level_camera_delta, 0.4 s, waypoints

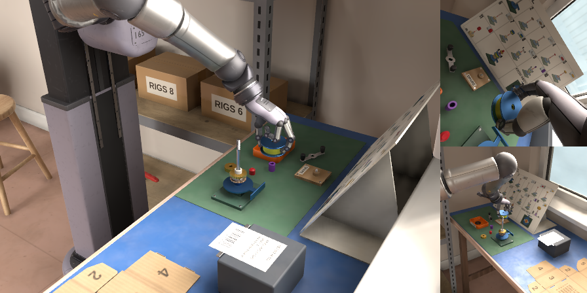R 110 538 918, 2 100 -5, 89 -4 -46, 41, tips 13 12 104, 21 67 106, 5 65 105, -8 34 51. Base. Camera 652, -1 51 86, 100 1 0

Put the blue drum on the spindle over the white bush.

R432447477500476501485t501511499i499493500m500494498r500500498 B500500500
